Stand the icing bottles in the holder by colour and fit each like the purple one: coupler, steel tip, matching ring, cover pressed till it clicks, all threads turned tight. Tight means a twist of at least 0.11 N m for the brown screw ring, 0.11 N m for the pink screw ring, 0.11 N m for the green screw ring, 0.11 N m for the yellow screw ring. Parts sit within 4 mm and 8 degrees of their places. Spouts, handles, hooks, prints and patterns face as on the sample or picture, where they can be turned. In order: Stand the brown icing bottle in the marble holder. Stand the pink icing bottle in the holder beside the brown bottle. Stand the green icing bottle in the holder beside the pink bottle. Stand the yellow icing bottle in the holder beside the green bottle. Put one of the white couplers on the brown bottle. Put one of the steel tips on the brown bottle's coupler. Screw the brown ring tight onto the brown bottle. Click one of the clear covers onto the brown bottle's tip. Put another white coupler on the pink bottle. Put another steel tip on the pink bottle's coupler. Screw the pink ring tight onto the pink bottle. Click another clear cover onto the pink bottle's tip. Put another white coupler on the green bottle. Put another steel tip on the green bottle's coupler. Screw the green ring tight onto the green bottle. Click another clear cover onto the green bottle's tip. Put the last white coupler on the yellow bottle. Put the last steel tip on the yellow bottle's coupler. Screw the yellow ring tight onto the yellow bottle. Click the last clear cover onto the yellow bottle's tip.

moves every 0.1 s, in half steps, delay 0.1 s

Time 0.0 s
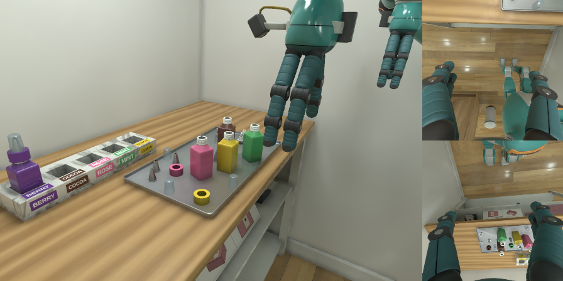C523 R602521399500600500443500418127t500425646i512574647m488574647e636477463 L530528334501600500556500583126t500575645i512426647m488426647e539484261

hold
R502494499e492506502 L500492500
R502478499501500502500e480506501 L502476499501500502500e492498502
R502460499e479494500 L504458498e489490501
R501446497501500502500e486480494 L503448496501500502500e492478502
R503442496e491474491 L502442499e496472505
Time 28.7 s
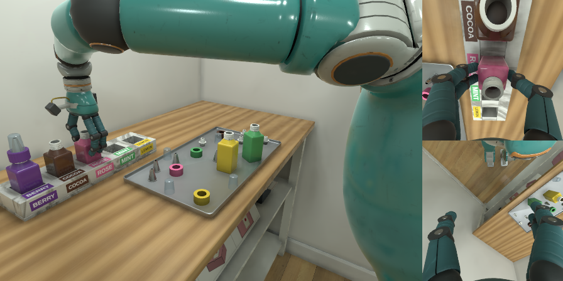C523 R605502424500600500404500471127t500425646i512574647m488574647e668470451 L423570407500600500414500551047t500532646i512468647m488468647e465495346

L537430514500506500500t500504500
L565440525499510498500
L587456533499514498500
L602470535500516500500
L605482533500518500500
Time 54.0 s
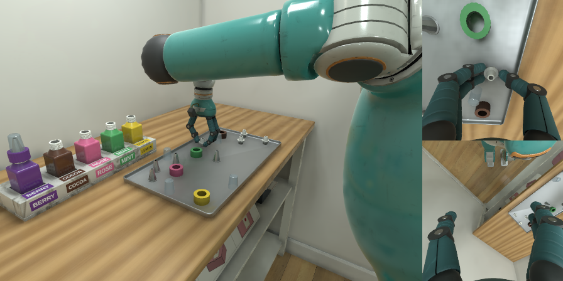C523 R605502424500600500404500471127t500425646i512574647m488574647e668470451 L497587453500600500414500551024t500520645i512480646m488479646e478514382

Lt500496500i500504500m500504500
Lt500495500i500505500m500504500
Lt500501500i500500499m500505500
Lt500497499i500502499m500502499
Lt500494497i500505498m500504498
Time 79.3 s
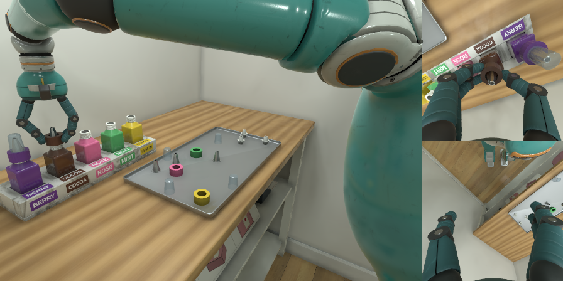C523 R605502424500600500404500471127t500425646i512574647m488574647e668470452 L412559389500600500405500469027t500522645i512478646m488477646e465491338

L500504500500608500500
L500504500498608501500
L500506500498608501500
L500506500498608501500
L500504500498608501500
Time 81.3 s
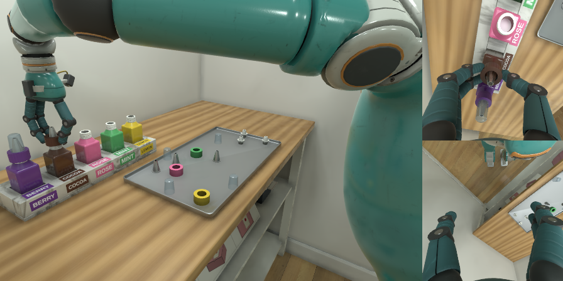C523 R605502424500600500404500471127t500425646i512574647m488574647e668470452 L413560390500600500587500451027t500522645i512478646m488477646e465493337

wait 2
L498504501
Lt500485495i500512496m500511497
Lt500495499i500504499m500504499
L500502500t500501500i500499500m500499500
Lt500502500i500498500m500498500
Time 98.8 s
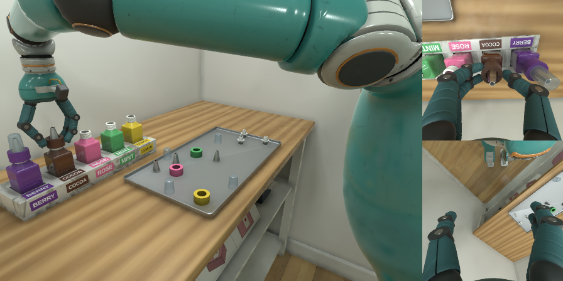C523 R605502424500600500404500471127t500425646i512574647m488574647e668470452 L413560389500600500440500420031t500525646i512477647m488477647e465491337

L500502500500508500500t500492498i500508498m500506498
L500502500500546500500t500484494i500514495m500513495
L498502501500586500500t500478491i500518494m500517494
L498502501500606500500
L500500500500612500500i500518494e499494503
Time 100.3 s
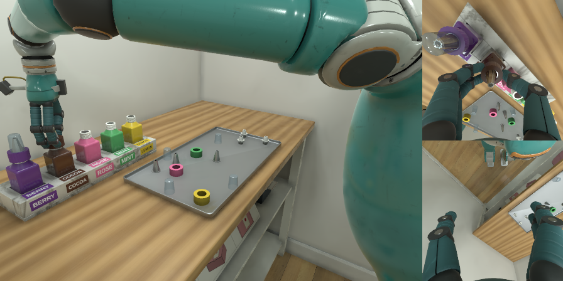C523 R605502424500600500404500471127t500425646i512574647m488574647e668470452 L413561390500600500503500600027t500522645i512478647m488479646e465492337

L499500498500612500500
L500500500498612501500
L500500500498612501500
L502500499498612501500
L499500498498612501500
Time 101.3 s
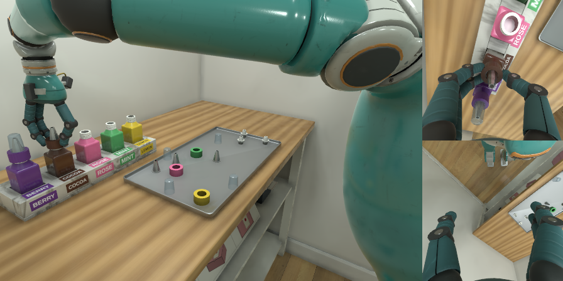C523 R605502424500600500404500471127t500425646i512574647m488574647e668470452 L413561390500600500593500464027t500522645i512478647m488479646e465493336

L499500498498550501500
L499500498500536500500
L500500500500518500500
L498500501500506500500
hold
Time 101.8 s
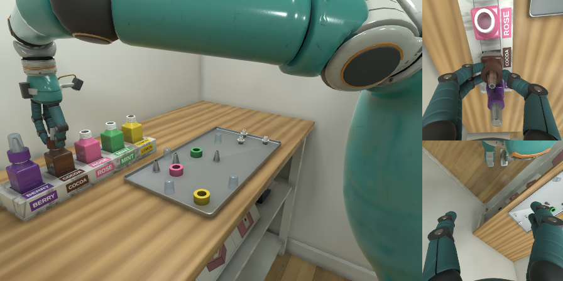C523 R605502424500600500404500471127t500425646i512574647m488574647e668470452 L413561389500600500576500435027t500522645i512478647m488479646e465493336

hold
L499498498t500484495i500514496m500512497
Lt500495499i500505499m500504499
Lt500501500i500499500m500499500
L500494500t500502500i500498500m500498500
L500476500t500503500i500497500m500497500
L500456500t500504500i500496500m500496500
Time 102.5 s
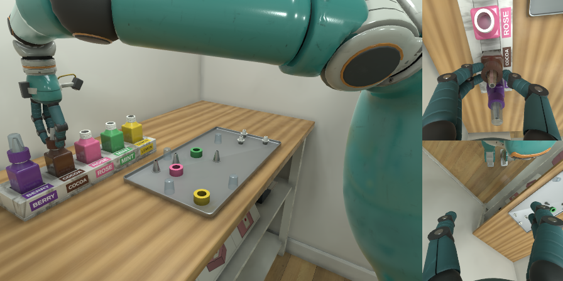C523 R605502424500600500404500471127t500425646i512574647m488574647e668470452 L413560389500600500576500435032t500525645i512476647m488477647e465492336

L504444500500496500500t500505500i500496500m500496500
L511444499500492500500t500503500m500496500
L517460498500486500500
L522478500500480500500
L529492499500474500500
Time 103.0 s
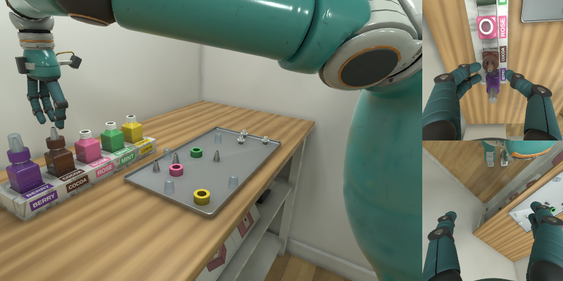C523 R605502424500600500404500471127t500425646i512574647m488574647e668470452 L416547389499600500581501441041t500530645i512472647m488472647e466486333

L535498497500468500500
L538506496501464497500
L539508497502464499500
L539512497500464500500
L539514497500464500500
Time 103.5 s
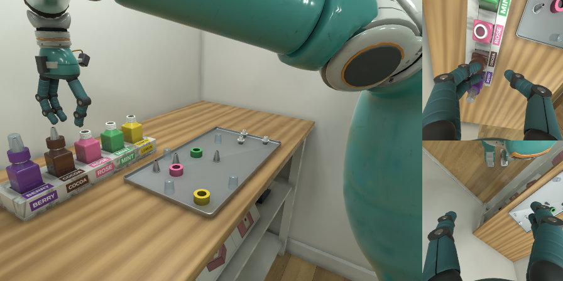C523 R605502424500600500404500471127t500425646i512574647m488574647e668470452 L425548388499600500595501469041t500530645i512472647m488471647e468480327

L538516496502462499500
L538516496502462499500
L539516497500464500500
L539518497500464500500
L539520497502462499500
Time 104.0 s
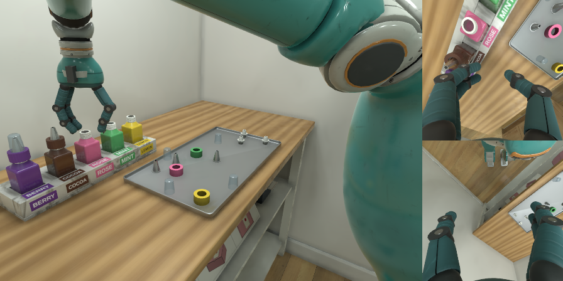C523 R605502424500600500404500471127t500425646i512574647m488574647e668470452 L436553387499600500600501504041t500530645i512472647m488471647e471474323

L539520497502462499500
L540522495499462498500
L538522496499464498500
L539522497500464500500
L539522497500464500500
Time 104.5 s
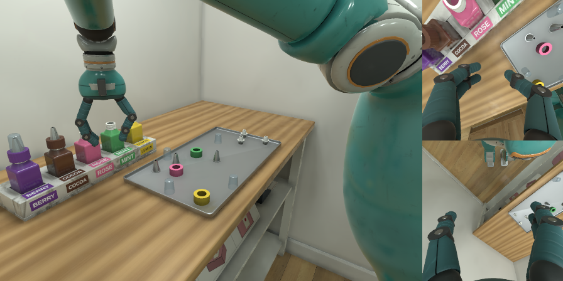C523 R605502424500600500404500471127t500425646i512574647m488574647e668470452 L447558386500600500593500538041t500530645i512472647m488471647e472471322

L539524497502462499500
L539524497502462499500
L541524496500462500500
L539524497500464500500
L539524497500464500500
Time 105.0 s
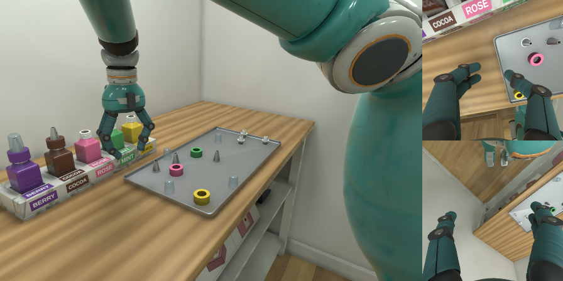C523 R605502424500600500404500471127t500425646i512574647m488574647e668470452 L458565385500600500574500568041t500530645i512472647m488471647e473470321

L539526497500462500500
L539526497502462499500
L539526497502462499500
L538526496500462500500
L538528496500464500500
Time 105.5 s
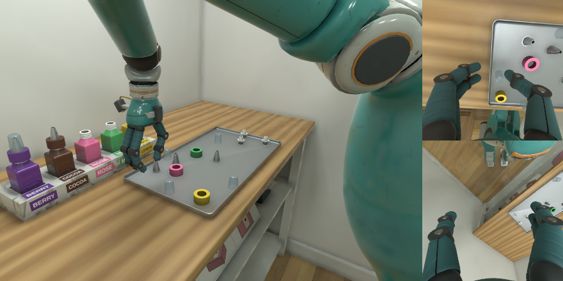C523 R605502424500600500404500471127t500425646i512574647m488574647e668470452 L469572384500600500546500589041t500530645i512472647m488471647e472472322

L537526497500466500500
L533520498500470500500
L524516499502478499500
L515512499502484499500
L508506498500492500500
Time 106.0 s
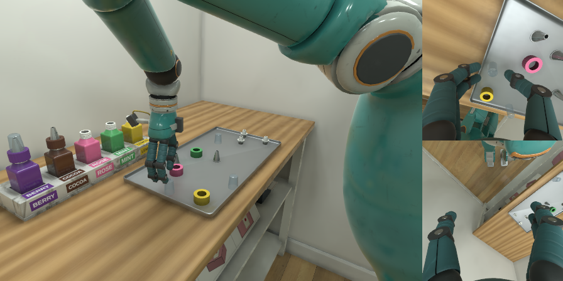C523 R605502424500600500404500471127t500425646i512574647m488574647e668470452 L477577384500600500521500598041t500530645i512472647m488471647e471475323

hold
hold
hold
L503514501t500499500i500502499m500501500
L504528503t500494499i500506499m500505499
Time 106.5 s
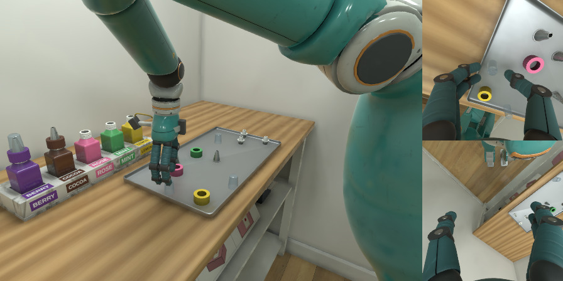C523 R605502424500600500404500471127t500425646i512574647m488574647e668470452 L478579383500600500519500598041t500530645i512472647m488471647e470476323

L504532503t500497500i500504500m500504500
L501524502t500495499i500504499m500504499
L502514499t500487496i500510497m500510497
Lt500497499i500503499m500502499
Lt500492498i500507499m500507499
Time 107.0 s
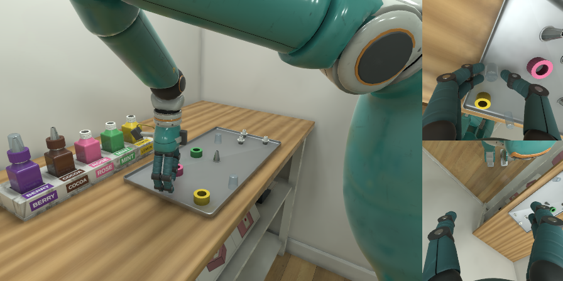C523 R605502424500600500404500471127t500425646i512574647m488574647e668470452 L479584384500600500519500598021t500518643i512481645m488480645e468481324

Lt500506503i500495502m500496502
Lt500501503i500500502m500500502
Lt500500502i500502501m500502501
Lt500496500
Lt500494500i500505500m500505500
Lt500495500i500505500m500504500
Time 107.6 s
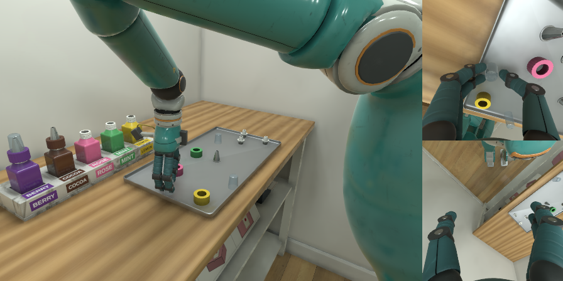C523 R605502424500600500404500471127t500425646i512574647m488574647e668470452 L479584384500600500519500598019t500519645i512483646m488482646e468481324

Lt500500501i500505500m500504500
Lt500497499i500502499m500502499
Lt500492496i500505498m500505498
Lt500486494i500507497m500507497
Li500509496m500508497
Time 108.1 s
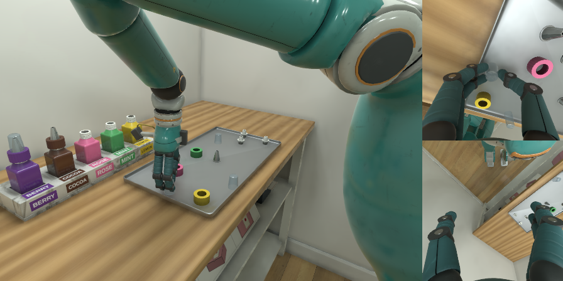C523 R605502424500600500404500471127t500425646i512574647m488574647e668470452 L479584384500600500519500598015t500516645i512485647m488484646e469481324

L498498501t500488495i500510496m500509497
L496484502
L491466500500498500500
L473450501500492500500m500509497
L453444505500488500500
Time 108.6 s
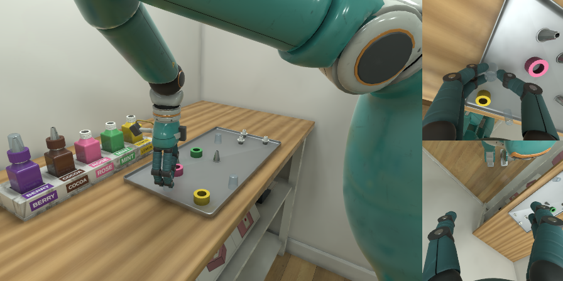C523 R605502424500600500404500471127t500425646i512574647m488574647e668470452 L477579384500600500518500598013t500515645i512485646m488484646e470476323

L434442508500486500500e512474489
L422440507500484500500
L418440507500480500500
L415442506499480498500
L413444507500480500500
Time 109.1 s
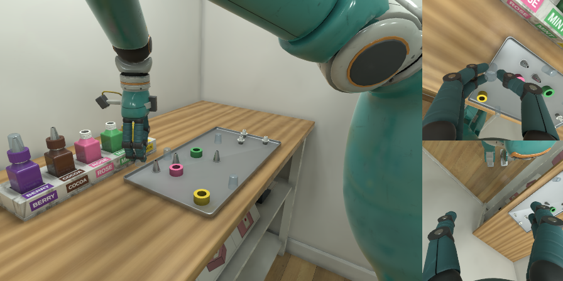C523 R605502424500600500404500471127t500425646i512574647m488574647e668470452 L458563386500600500502500600013t500515645i512485646m488484646e473470321

L413448507500480500500
L412450508498480501500
L410454509498480501500
L407456508501478502500
L407460508501478502500
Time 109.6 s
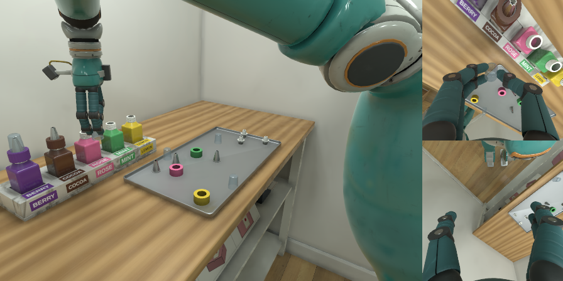C523 R605502424500600500404500471127t500425646i512574647m488574647e668470452 L433550388501600500483500599013t500515645i512485646m488484646e469478325

L415466506500480500500
L426476505498482501500
L444484505499488503500
L462494504499492503500
L480504501
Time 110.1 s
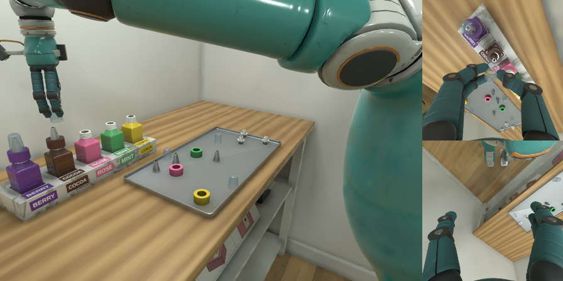C523 R605502424500600500404500471127t500425646i512574647m488574647e668470452 L414542390500600500469500595013t500515645i512485646m488484646e466488337

L493512499500498500500
L499510498
hold
hold
hold
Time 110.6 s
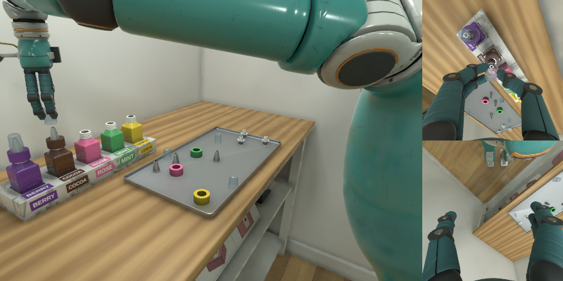C523 R605502424500600500404500471127t500425646i512574647m488574647e668470452 L412544390500600500467500594013t500515645i512485646m488484646e465489338

L500502500
L501508502
L501510502
L501512502
L501512502
L501512502
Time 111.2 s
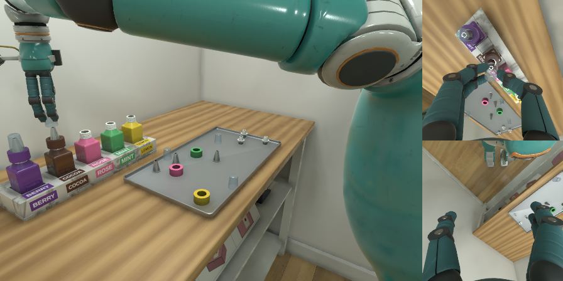C523 R605502424500600500404500471127t500425646i512574647m488574647e668470452 L413546390500600500467500594013t500515645i512485646m488484646e465490338

L500512500
L500512500
L500512500
L500510500
L500510500
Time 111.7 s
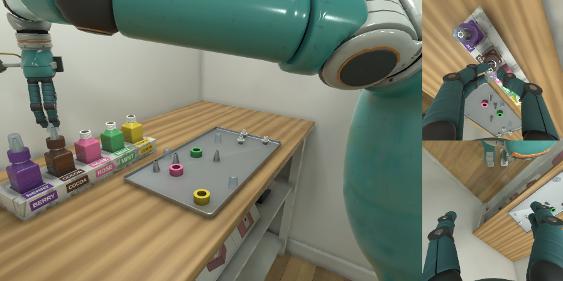C523 R605502424500600500404500471127t500425646i512574647m488574647e668470452 L413550390500600500467500594013t500515645i512485646m488484646e465491337

L500512500
L500512500
L500512500
L500512500
L500510500
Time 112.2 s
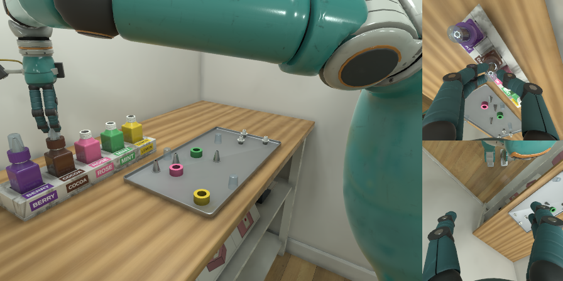C523 R605502424500600500404500471127t500425646i512574647m488574647e668470452 L413553390500600500467500594013t500515645i512485646m488484646e465492337

L500510500501500502500
L500514500
L500518500
L500522500
L500526500
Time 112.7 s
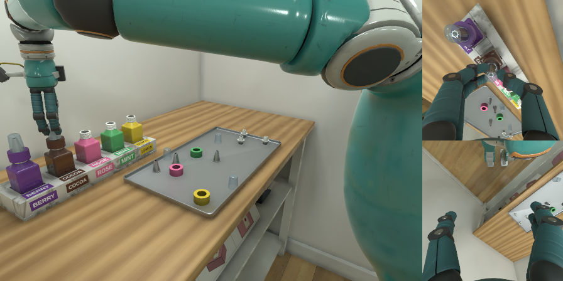C523 R605502424500600500404500471127t500425646i512574647m488574647e668470452 L413554390499600501467499594013t500515645i512486646m488485646e465492337

L500530500
L498534501
L498502501
hold
hold
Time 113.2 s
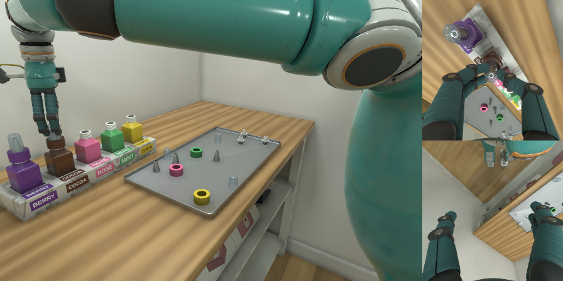C523 R605503424500600500404500471127t500425646i512574647m488574647e668471452 L413554390499600500467500594013t500515644i512485646m488485646e465492337

hold
R500500500
hold
L500504500t500493498i500505499m500505499
L500502500499500498500t500499500i500501500m500501500
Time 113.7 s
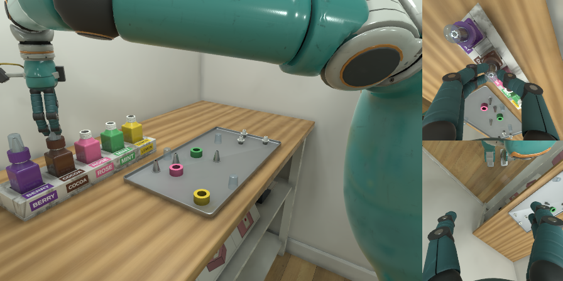C523 R605502424500600500404500471127t500425646i512574647m488574647e668470452 L413554391500600500467500594013t500515644i512485646m488484646e465492337

Lt500501500i500499500m500499500
L500502500t500502500i500497500m500497500
L500492500t500504500i500496500m500496500
L500474500t500507500i500493500m500493500
L505460504t500507500i500493500
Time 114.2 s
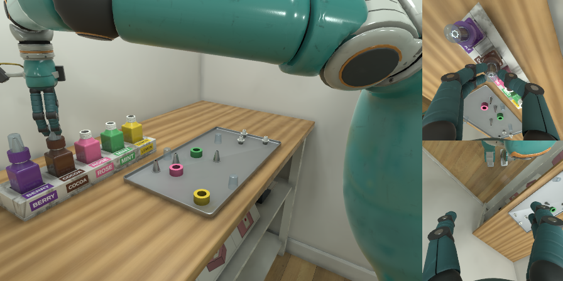C523 R605502424500600500404500471127t500425646i512574647m488574647e668470452 L413553391500600500467500594020t500519645i512481646m488481646e465492337

L517462511500496500500i500495500
L537476523498494501500
L560492536500490500500
L575506544500486500500t500501500
L585516550500486500500
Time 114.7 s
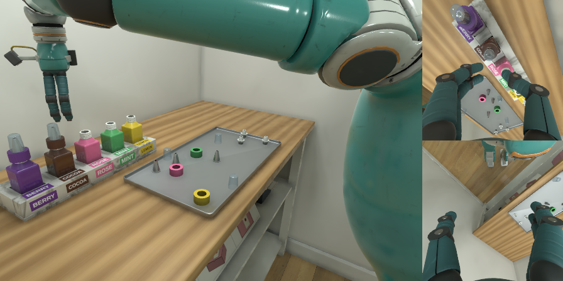C523 R605502424500600500404500471127t500425646i512574647m488574647e668470452 L423546397500600500462500592032t500525645i512476646m488476646e466488335

L587520554500486500500
L587524554501484497500
L587524554501484497500
L586526552500486500500
L586526552500486500500
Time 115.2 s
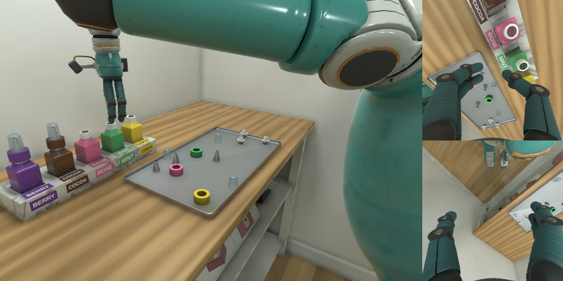C523 R605502424500600500404500471127t500425646i512574647m488574647e668470452 L446552411500600500449500586033t500525645i512476646m488476646e465492339

L588528551500484500500
L589528553502484499500
L586530552501484497500
L586528552499484498500
L586530552500486500500
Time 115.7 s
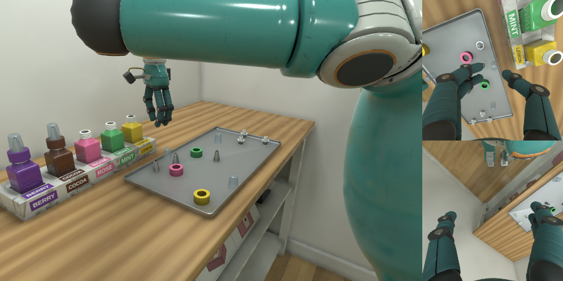C523 R605502424500600500404500471127t500425646i512574647m488574647e668470452 L470559424500600499437501578033t500525645i512476646m488476646e466501352

L586530552500486500500
L589530553500484500500
L586528552500484500500
L586528552502486499500e528528567
L586528552502486499500
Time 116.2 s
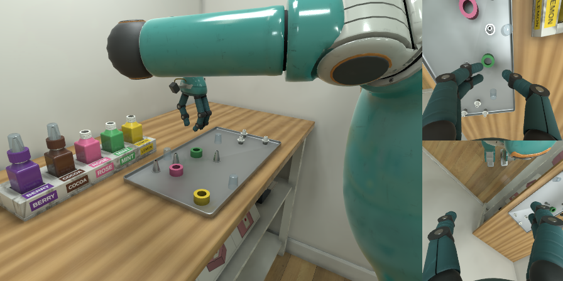C523 R605502424500600500404500471127t500425646i512574647m488574647e668470452 L494567439500600499427501568033t500525645i512476646m488476646e471511370

L589528553500484500500
L588530551500484500500
L586528552502486499500
L582524549502486499500
L575522544500488500500
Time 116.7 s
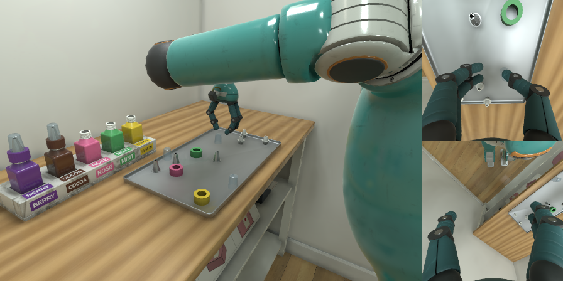C523 R605502424500600500404500471127t500425646i512574647m488574647e668470451 L518575453501600499418501558033t500525645i512476646m488476646e484519389

L560518536500490500500
L543512525500492500500
L526506516
L513504507
hold
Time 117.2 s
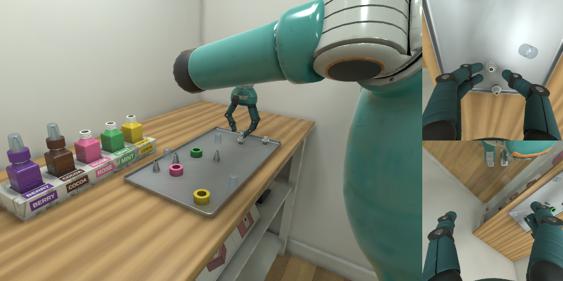C523 R605502424500600500404500471127t500425646i512574647m488574647e668470451 L531578460500600499414501552033t500525645i512476646m488476646e492521396

hold
L497510499
L496522497502498499500
L496532497
L497532499
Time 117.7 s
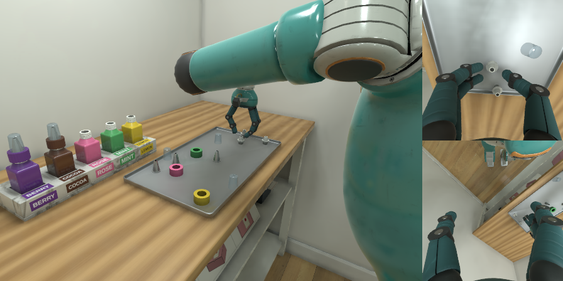C523 R605502424500600500404500471127t500425646i512574647m488574647e668470451 L530581460501600500414501551033t500525645i512476646m488476646e492523395

L500526500
L500520500
L500510500
hold
hold
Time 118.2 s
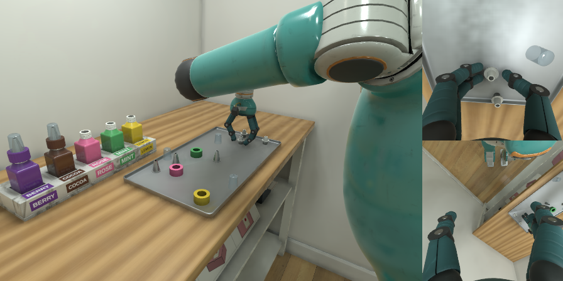C523 R605502424500600500404500471127t500425646i512574647m488574647e668470451 L530587460501600500414501551033t500525645i512476646m488476646e493525395

Lt500496500i500504500m500504500
hold
Li500504500
Lt500496500i500504500m500504500
Lt500496500i500504500m500504500
Li500504500m500504500
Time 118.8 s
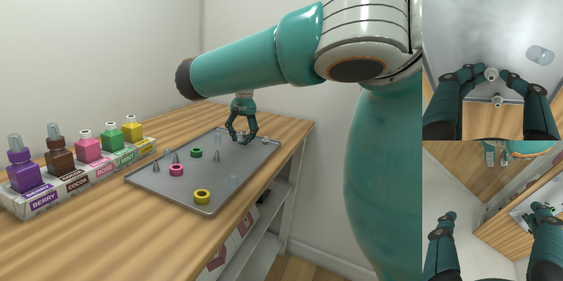C523 R605502424500600500404500471127t500425646i512574647m488574647e668470451 L530587460501600500414501551023t500520645i512480646m488481646e493525395

Lt500496500i500504500m500504500
Lt500501500i500499500m500499500
Lt500497499i500502499m500502499
Lt500494497i500504498m500504498
L497492499t500494498
